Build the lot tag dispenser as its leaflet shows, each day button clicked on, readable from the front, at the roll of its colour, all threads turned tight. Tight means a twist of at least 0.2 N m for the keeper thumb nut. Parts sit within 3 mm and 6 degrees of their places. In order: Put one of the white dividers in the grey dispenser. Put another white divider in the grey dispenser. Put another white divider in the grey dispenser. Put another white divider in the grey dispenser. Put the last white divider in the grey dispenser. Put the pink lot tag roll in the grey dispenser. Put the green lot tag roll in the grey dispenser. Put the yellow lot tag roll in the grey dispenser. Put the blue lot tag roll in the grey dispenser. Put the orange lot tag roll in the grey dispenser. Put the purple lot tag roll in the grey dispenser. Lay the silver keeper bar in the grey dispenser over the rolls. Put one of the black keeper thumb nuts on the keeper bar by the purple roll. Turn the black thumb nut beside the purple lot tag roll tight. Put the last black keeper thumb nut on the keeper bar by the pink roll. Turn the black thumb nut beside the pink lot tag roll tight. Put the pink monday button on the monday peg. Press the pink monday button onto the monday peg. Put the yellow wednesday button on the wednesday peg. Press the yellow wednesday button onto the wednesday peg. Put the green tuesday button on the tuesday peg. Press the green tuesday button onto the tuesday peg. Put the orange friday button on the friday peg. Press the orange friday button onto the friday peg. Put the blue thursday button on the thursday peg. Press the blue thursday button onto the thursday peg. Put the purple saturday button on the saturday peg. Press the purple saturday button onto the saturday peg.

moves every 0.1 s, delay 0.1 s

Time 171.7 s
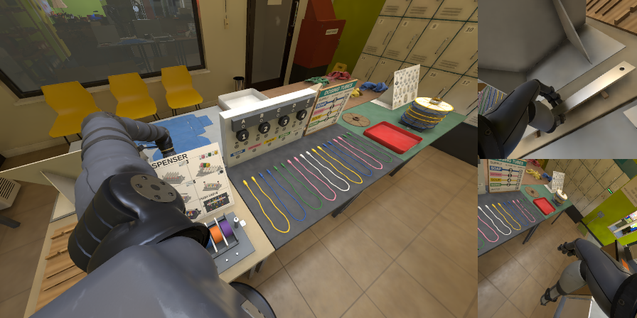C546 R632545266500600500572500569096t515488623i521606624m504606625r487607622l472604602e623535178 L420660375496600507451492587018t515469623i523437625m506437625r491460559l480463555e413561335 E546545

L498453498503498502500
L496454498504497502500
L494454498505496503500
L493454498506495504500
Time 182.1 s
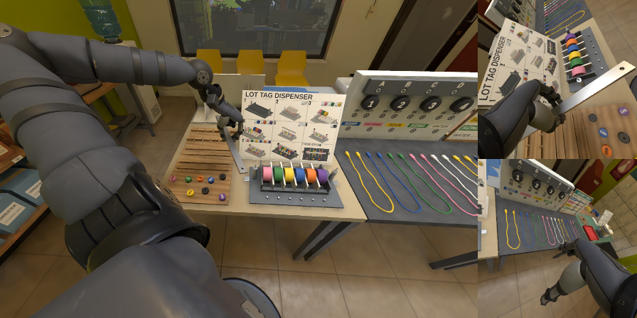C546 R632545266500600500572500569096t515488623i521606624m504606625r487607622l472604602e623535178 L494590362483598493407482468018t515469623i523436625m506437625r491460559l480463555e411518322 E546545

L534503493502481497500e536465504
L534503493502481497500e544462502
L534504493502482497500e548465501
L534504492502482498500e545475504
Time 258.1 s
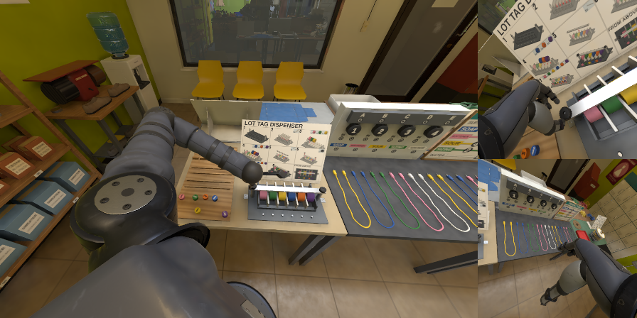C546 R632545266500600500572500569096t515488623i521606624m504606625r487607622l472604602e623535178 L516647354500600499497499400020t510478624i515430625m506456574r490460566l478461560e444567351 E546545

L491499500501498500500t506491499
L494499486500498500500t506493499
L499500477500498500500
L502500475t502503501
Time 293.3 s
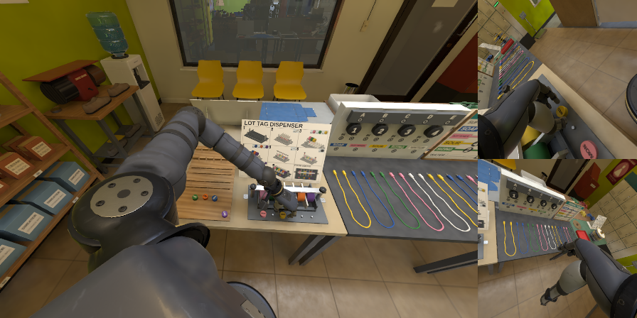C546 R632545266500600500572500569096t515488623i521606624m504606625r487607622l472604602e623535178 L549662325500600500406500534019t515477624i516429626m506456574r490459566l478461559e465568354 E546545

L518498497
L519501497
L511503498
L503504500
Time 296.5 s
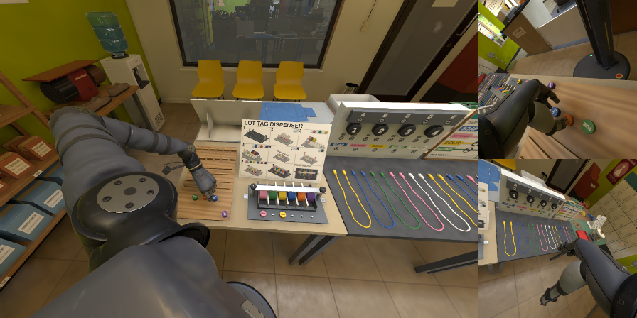C546 R632545266500600500572500569096t515488623i521606624m504606625r487607622l472604602e623535178 L461657346501600500433500575022t515479624i515428626m506457574r490460566l478461560e406555329 E546545

L469514506500505501500
L482515504
L492514502
L498509501500501501500
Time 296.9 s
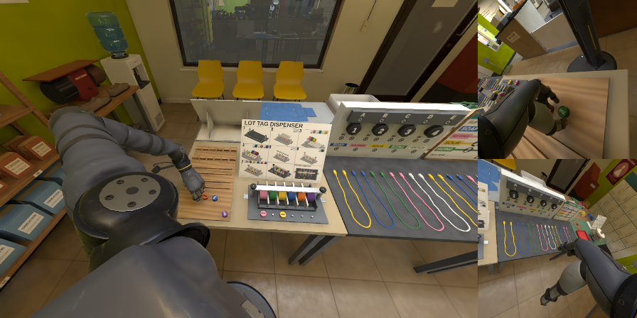C546 R632545266500600500572500569096t515488623i521606624m504606625r487607622l472604602e623535178 L450663348501600500438500578022t515479624i515428626m506457574r490460566l478461560e406555329 E546545

hold
hold
hold
hold
hold
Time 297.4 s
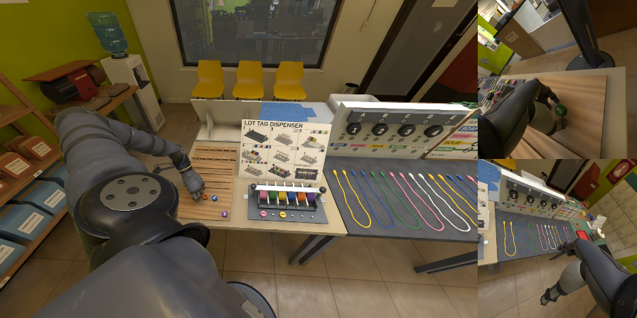C546 R632545266500600500572500569096t515488623i521606624m504606625r487607622l472604602e623535178 L450665348500600500438500579022t515479624i515428626m506457574r490460566l478461560e407556331 E546545

Lt500491500i500509500
Lt500498500i500503500
Lt501493499i501507499m500500498r500500498l501500499
Lt500496500i500506500m499500500r500499500l501500500
Lt500496500i500505500m500500501r500500501
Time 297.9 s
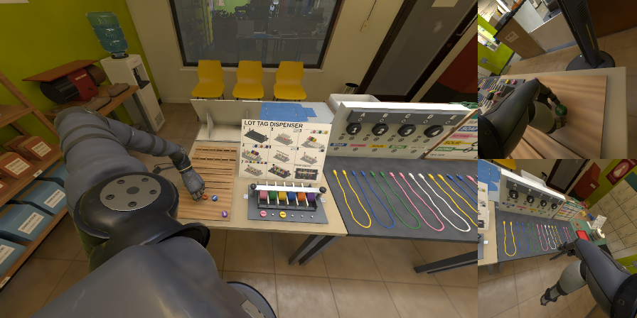C546 R632545266500600500572500569096t515488623i521606624m504606625r487607622l472604602e623535178 L450665348500600500438500579013t515473624i515434625m506456573r490460565l479461559e407556331 E546545

Lt500501500i500501500m500500501r500500501
Lt501496499i501505498m500500499r500500499l500500499
Lt501491498i502509497m500500497r500500497l500500497
L501494499t501491498i501508498m500500497l501500497
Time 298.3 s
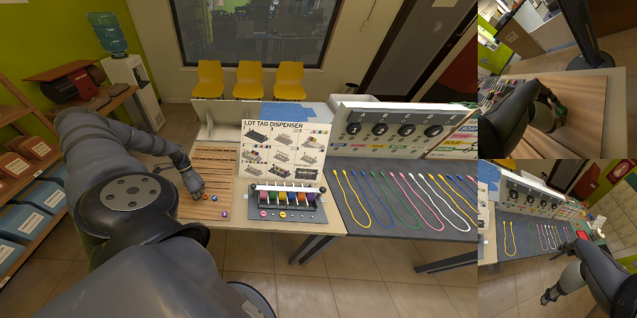C546 R632545266500600500572500569096t515488623i521606624m504606625r487607622l472604602e623535178 L450664348500600500438500579012t515473624i515436625m506457574r490460566l479461559e407556331 E546545

L504482498t501489498i501508498m500500497r500500497
L515475496500498500500i501509498m500500497r500500497l501499497
L530477493500497500500m500500497
L542484490500496500500m500500497r500500497
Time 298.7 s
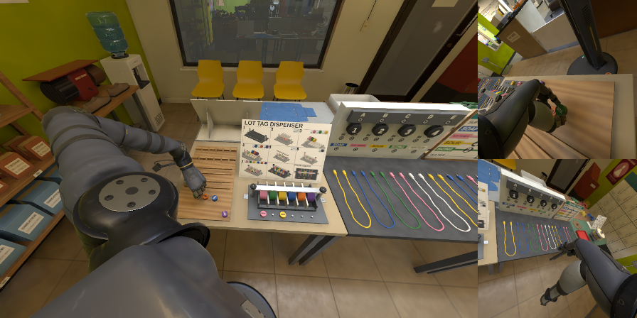C546 R632545266500600500572500569096t515488623i521606624m504606625r487607622l472604602e623535178 L454657347500600500437499578011t515472624i516436625m506456570r490460562l480461555e405554328 E546545

L548492489500496500500i501510497m500500497r500500497l500500498
L550497488500496499500
L550498488500495499500m500500497r500499497l500500498
L550498488500495500500
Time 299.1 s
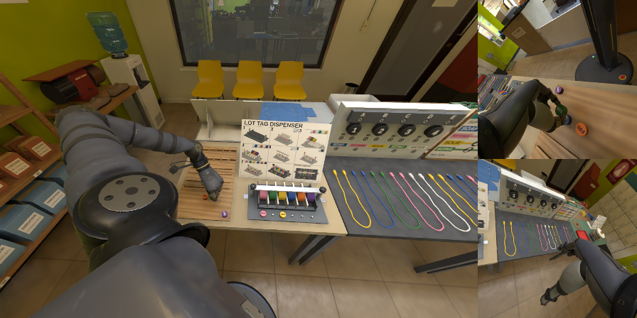C546 R632545266500600500572500569096t515488623i521606624m504606625r487607622l472604602e623535178 L475654342500600501432500574011t515472625i516436625m506456566r491460559l479460553e407556331 E546545

L550497488500496500500
L550497488500496499500m500499498r499499499l500499499
L550498488500495499500
L550498488500495499500e532508520
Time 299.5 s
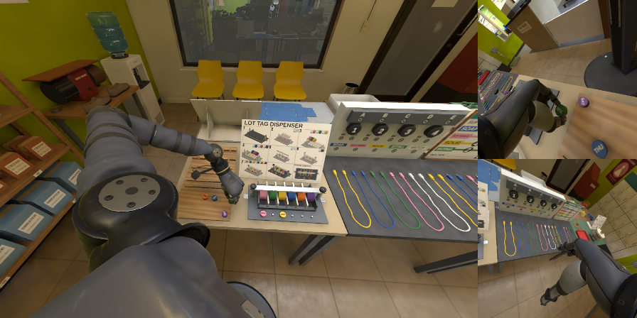C546 R632545266500600500572500569096t515488623i521606624m504606625r487607622l472604602e623535178 L496653337500600500428500569011t515472625i515436625m506456564r490459557l479460551e417560339 E546545

L550498488500496500500r500498499l500499500
L550498488500496500500
L550498487500495500500
L549499488501495499500
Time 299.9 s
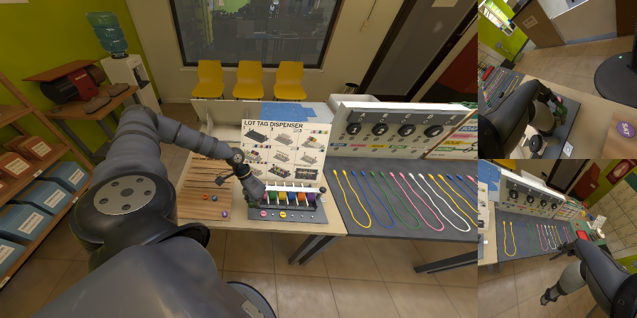C546 R632545266500600500572500569096t515488623i521606624m504606625r487607622l472604602e623535178 L518652331499600500423500564012t515472625i515436625m506455563r490457556l478459551e432563347 E546545

L546503489501496499500
L538509490500496499500e538507509
L527517493e532507506
L516520496500498500500e522511502
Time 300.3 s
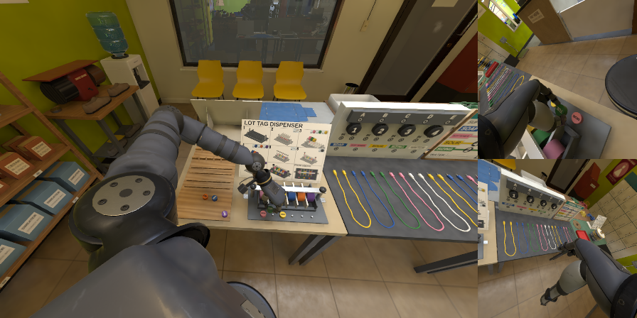C546 R632545266500600500572500569096t515488623i521606624m504606625r487607622l472604602e623535178 L536655327500600500420500560012t515472625i515436625m506455563r490457556l478458551e449567352 E546545

L506518498500499500500e511510500
L501512500
hold
hold
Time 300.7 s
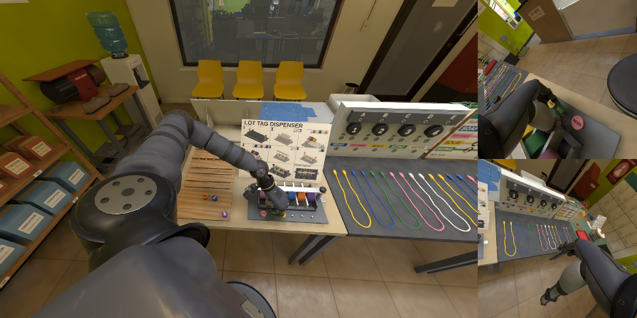C546 R632545266500600500572500569096t515488623i521606624m504606625r487607622l472604602e623535178 L539661326500600500419500559012t515472625i515436625m506455563r490457556l478458551e455570353 E546545

hold
hold
Lt500490497l501501501
hold
hold
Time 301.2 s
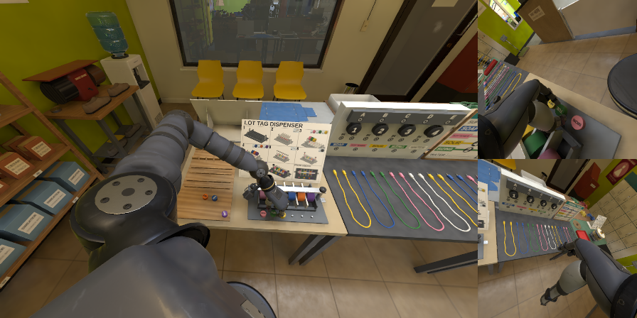C546 R632545266500600500572500569096t515488623i521606624m504606625r487607622l472604602e623535178 L539661326500600500419500559012t515472624i515436625m506455563r490457556l479459552e455570353 E546545

Ll501501501
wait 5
L500500500500499500500
L500501500500497500500
L499502500500496500500
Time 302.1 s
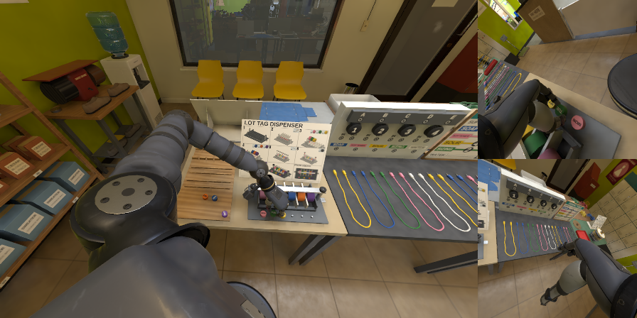C546 R632545266500600500572500569096t515488623i521606624m504606625r487607622l472604602e623535178 L539661327500600500419500558012t514472624i515436625m506455563r490457556l479460552e455570353 E546545

L499502500500496500500
L499503500
L500504500
L500505500
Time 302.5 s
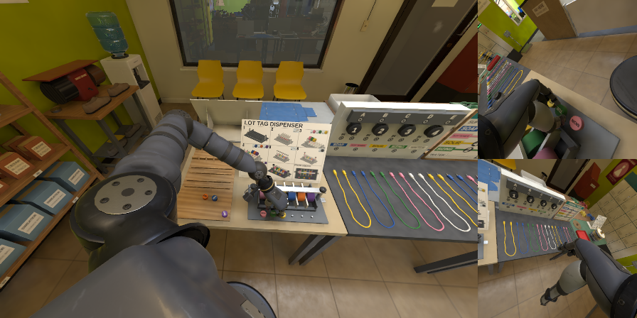C546 R632545266500600500572500569096t515488623i521606624m504606625r487607622l472604602e623535178 L538662327500600500416500554012t514472624i515436625m506455563r490457556l479460552e455570353 E546545

L500505500
L500503500
hold
hold
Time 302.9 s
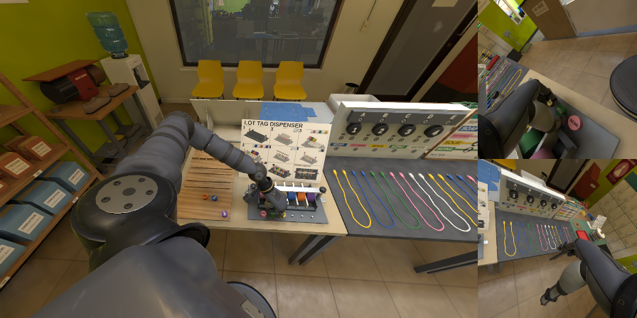C546 R632545266500600500572500569096t515488623i521606624m504606625r487607622l472604602e623535178 L539664327500600500416500554012t514472624i515436625m506455563r490457556l479460552e455571352 E546545

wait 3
Lt501495499i501505499l500500501
Lt500501500i500501500l500500501
Lt500502500i500499500l501500500
Lt500503500i500497500l500500499
Lt500503500i500496500
Lt500503500i500496500
Li500497500m500501504r500502504l500500503
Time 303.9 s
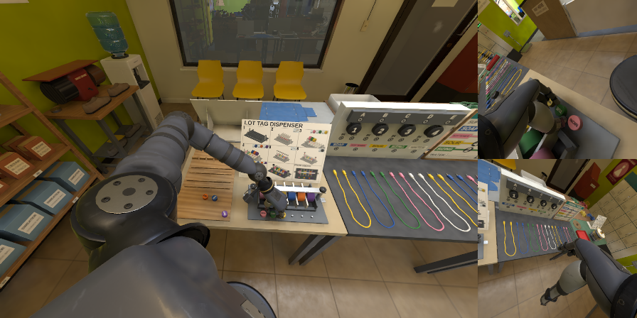C546 R632545266500600500572500569096t515488623i521606624m504606625r487607622l472604602e623535178 L538664327500600500416500554017t514476624i515432625m506455563r490457556l478460552e455571353 E546545

Lt501501500m500502507r500501503l501501503
Li500499500m500502507r500502507
Lm500500506l501500504
Lm500499505r500500504l500500504
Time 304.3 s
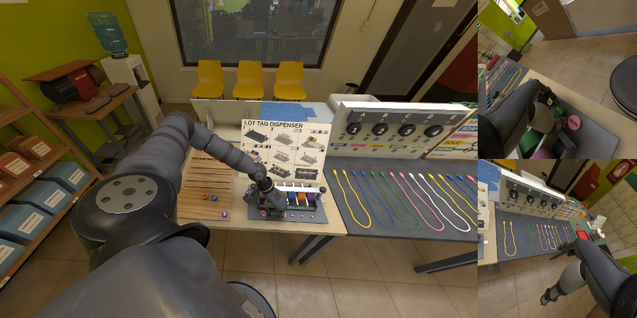C546 R632545266500600500572500569096t515488623i521606624m504606625r487607622l472604602e623535178 L538664327500600500416500554019t515477624i515430625m506458570r490459561l479461555e455571353 E546545

Lr500500502
L500497500r500500502l500500502
L500492500
L501489500
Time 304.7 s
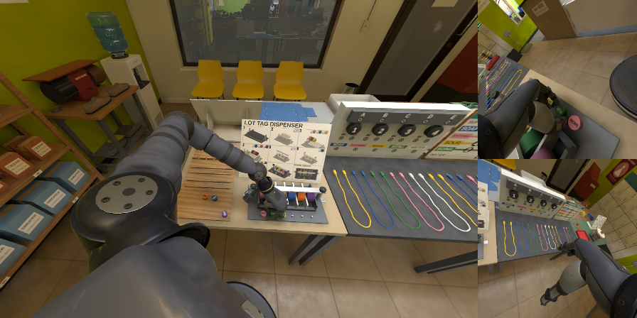C546 R632545266500600500572500569096t515488623i521606624m504606625r487607622l472604602e623535178 L538663327500600500416500554019t515477624i515429625m506456574r490459565l479461559e455571353 E546545

L503490499r500501501
L508493496
L517497491
L517501491
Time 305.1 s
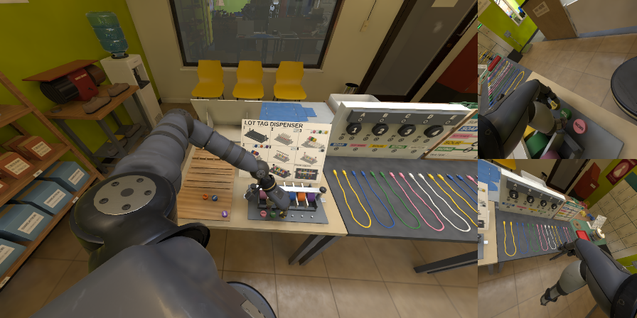C546 R632545266500600500572500569096t515488623i521606624m504606625r487607622l472604602e623535178 L541660325500600500416500554019t515477624i515429625m506456574r490460566l479461559e456569353 E546545

L510503496
L502504500
L499505500
L499506500
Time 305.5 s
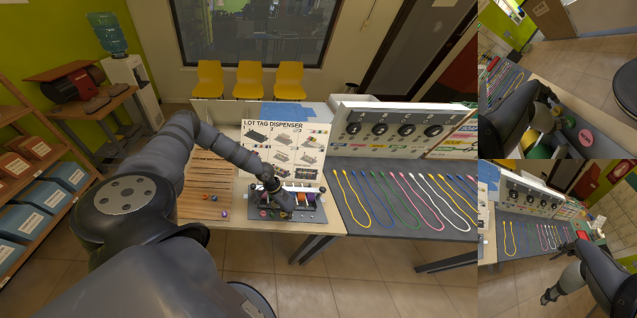C546 R632545266500600500572500569096t515488623i521606624m504606625r487607622l472604602e623535178 L544661324500600500416500554019t515477624i515429625m506456574r490460566l479461559e460570353 E546545

L499507500
L499508499
Le503500500
hold
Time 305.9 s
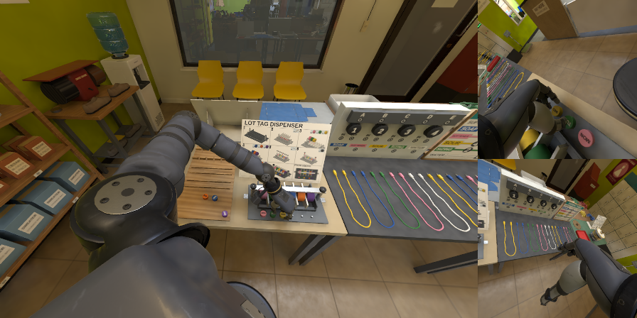C546 R632545266500600500572500569096t515488623i521606624m504606625r487607622l472604602e623535179 L545662324500600501416499554020t515478624i515429625m506456574r490460566l479461559e461571354 E546545

hold
hold
L497493500t501501501i500498500
L493479502t501502501
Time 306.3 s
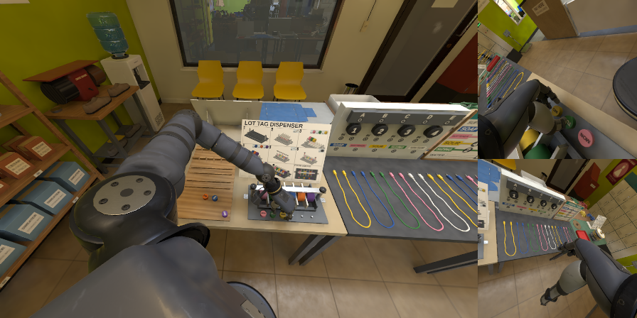C546 R632545266500600500572500569096t515488623i521606624m504606625r487607622l472604602e623535179 L545662324499600501416499554020t515477624i515429625m506456574r490460566l479461559e462570354 E546545

L480470507500501499500
L464472510500502499500
L452484513500503500500t499500500
L448496515499503500500
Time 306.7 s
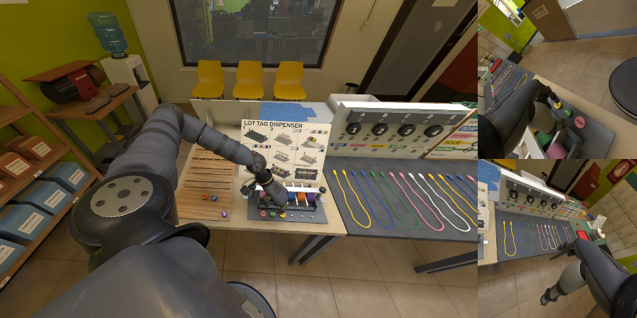C546 R632545266500600500572500569096t515488623i521606624m504606625r487607622l472604602e623535178 L534651327500600501417500556022t516479625i516428626m506456574r490460566l479461559e449565353 E546545

L447503516499503500500
L447505516500503500500
L447504516500503501500
L447503515500503501500
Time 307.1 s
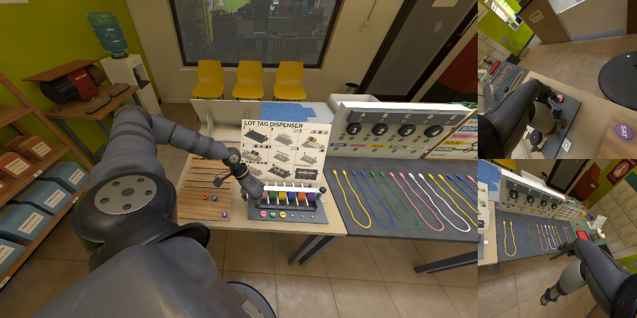C546 R632545266500600500572500569096t515488623i521606624m504606625r487607622l472604602e623535178 L511652334501600501419500559022t515479625i516428626m506456574r490460566l479461559e428563345 E546545

L447503516500503500500
L447504516500503500500
L447504517500503501500
L448504516500503501500
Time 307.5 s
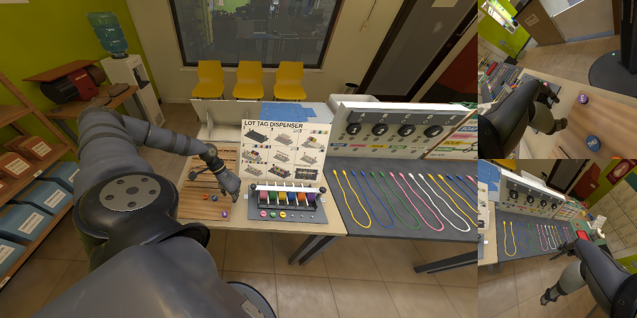C546 R632545266500600500572500569096t515488623i521606624m504606625r487607622l472604602e623535178 L488653341501600501422500562022t515479625i516428626m506456574r490460566l479461559e414559337 E546545

L449506516500503500500
L451509515500503500500e488496487
L461516511e496501495
L474522508500501501500
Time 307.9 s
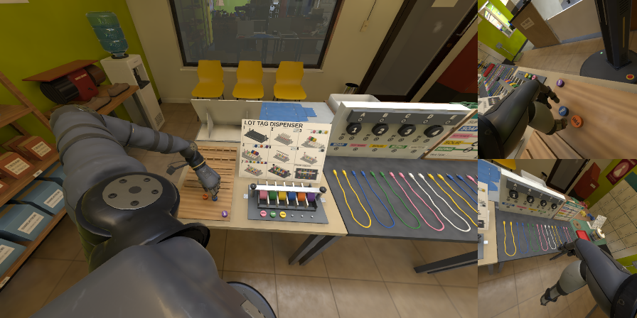C546 R632544266500600500572500569096t515488623i521606624m504606625r487607622l472604602e623535178 L467656348501600501424500566022t515479625i516428626m506456574r490460566l479461559e407554330 E546545

L488522504500501501500
L496518501
L500510500
hold
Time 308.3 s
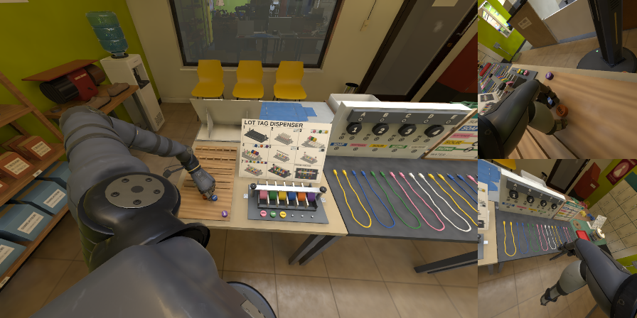C546 R632544266500600500572500569096t515488623i521606624m504606625r487607622l472604602e623535178 L462664349500600500425500566022t515479625i516428626m506456574r490460566l479461559e409556332 E546545

hold
hold
hold
Lt500494500i499504500
Lt500488500i500512500
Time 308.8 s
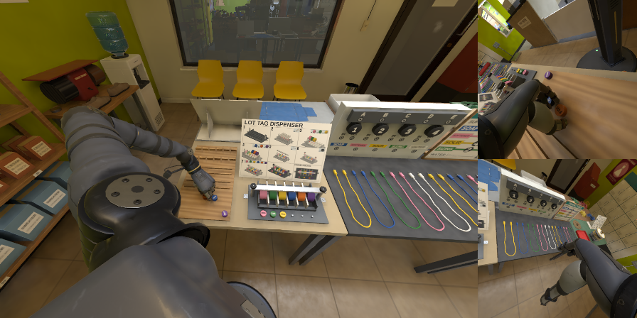C546 R632544266500600500572500569096t515488623i521606624m504606625r487607622l472604602e623535178 L462664349500600501425500566022t515479625i516428626m506456574r490460566l479461559e409557332 E546545

Lt500494499i500504499
Lt500497500i500503500
Lt500497499i500504499
Lt501492498i501509498m500500498r500500498l500500499
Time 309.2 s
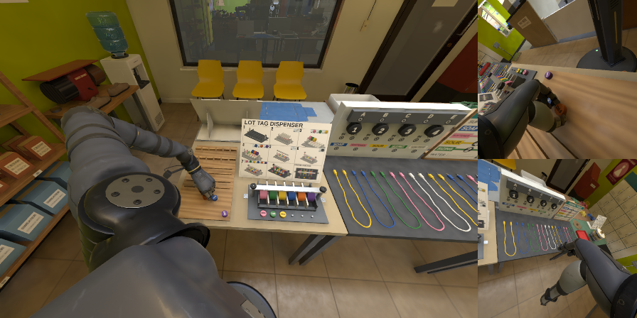C546 R632544266500600500572500569096t515488623i521606624m504606625r487607622l472604602e623535179 L462664349500600501425500566013t515472625i515433626m506456574r490460566l479461559e409557332 E546545

L500498500t501489497i501512497m500500497r500500497l501500497
L503486499m500500497
L510475498500499500500m500500497r500500497l501499497
L526474494500498500500m500500497r500500497l501499497
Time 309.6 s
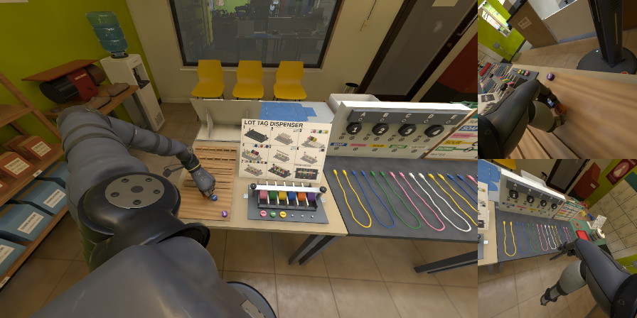C546 R632544266500600500572500569096t515488623i521606624m504606625r487607622l472604602e623535178 L463660348500600501425500566010t515471624i515435625m507456571r490460563l479461557e408556331 E546545

L542480490500497500500m500500497
L552488489500496500500m500500497r500500497l500500498
L555494489499495500500
L555496488499495499500m500500497r500499497l500500498
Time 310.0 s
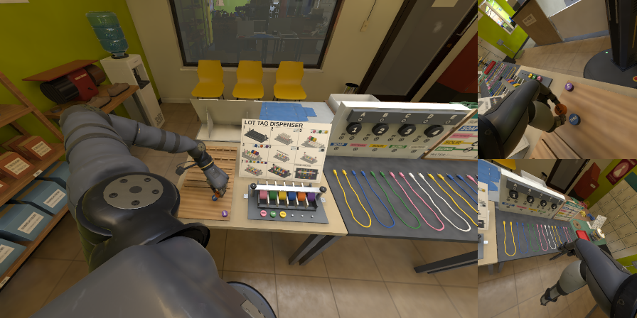C546 R632544266500600500572500569096t515488623i521606624m504606625r487607622l472604602e623535179 L481653345500600501422499562010t515471624i515435625m507456567r491460560l479460554e409556332 E546545

L554496488500495499500
L554496488501495500500m500500497l500499498
L555496487500495500500r499499499
L555496488500495499500e535509520
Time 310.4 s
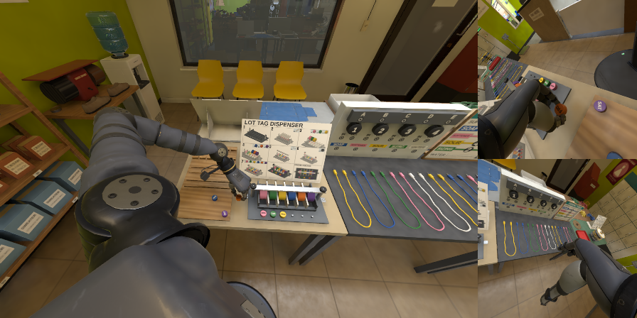C546 R632544266500600500572500569096t515488623i521606624m504606625r487607622l472604602e623535179 L505652340500600501418499557010t515471624i515435625m507456564r491459557l479460552e419561340 E546545

L554496488500495499500m500499499r499499499l500499499
L554496488500495500500
L554496487500495500500
L555496488500495499500r500498499
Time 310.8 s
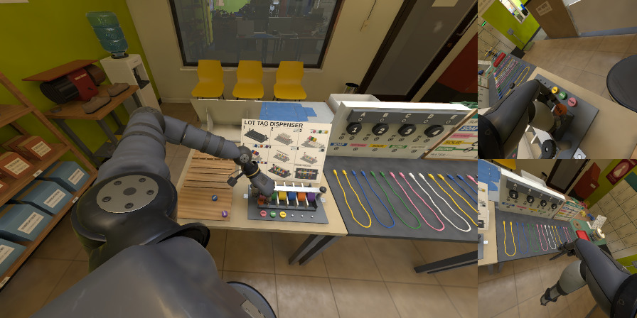C546 R632544266500600500572500569096t515488623i521606624m504606625r487607622l472604602e623535178 L528650334500600500414500551011t515471624i515435625m507455563r490458556l478458551e436566348 E546545

L554496488500495500500e548505511
L554496488500496500500e551501509
L554497488501496499500
L552502489501495499500
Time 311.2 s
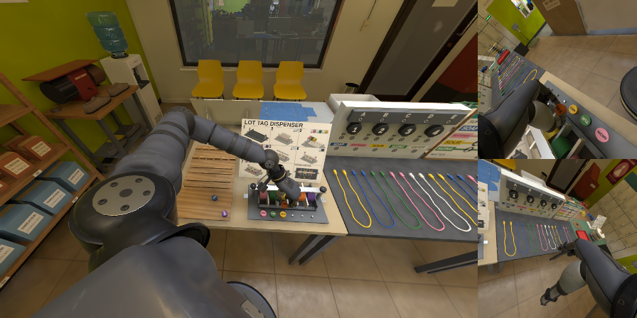C546 R632544266500600500572500569096t515488623i521606624m504606625r487607622l472604602e623535178 L551648329500600500411500545011t515471624i515435625m507455563r490457556l478458550e457568353 E546545

L548509490500495500500
L534519492500497500500
L519527495
L507526498500499499500
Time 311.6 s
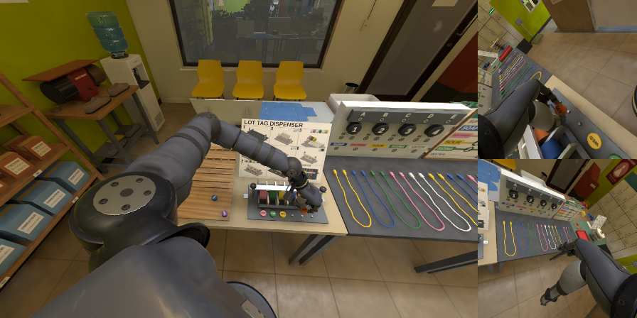C546 R632544266500600500572500569096t515488623i521606624m504606625r487607622l472604602e623535179 L569654325499600500408499540011t515471624i515435625m507455563r490457556l478458550e476572352 E546545

L502519500
L499510501
hold
L500500500501500500500
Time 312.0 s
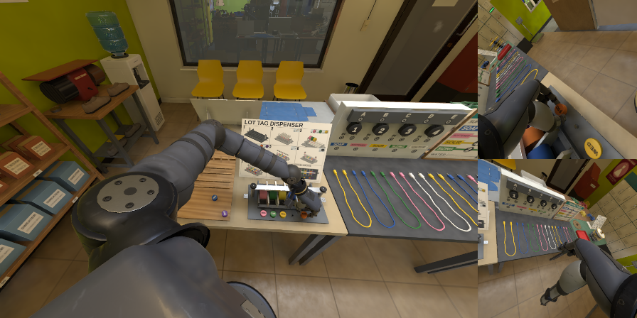C546 R632544266500600500572500569096t515488623i521606624m504606625r487607622l472604602e623535178 L570661325500600500408500539011t515471624i515435625m507455563r490457556l478458550e479577350 E546545

L500500500
hold
Li502510497l501500502
hold
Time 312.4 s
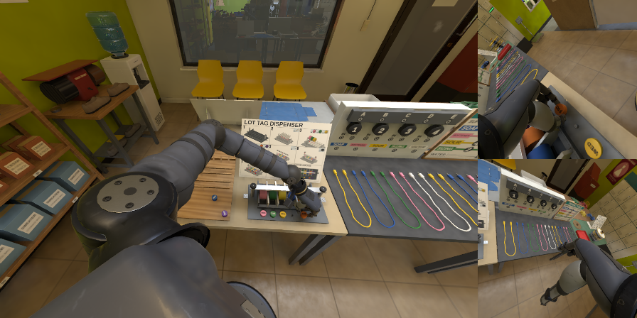C546 R632544266500600500572500569096t515488623i521606624m504606625r487607622l472604602e623535179 L570661325500600501408500539011t515471624i515435625m507455563r490457556l478458551e479577351 E546545

hold
Ll501501501
hold
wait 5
L500501500500501500500
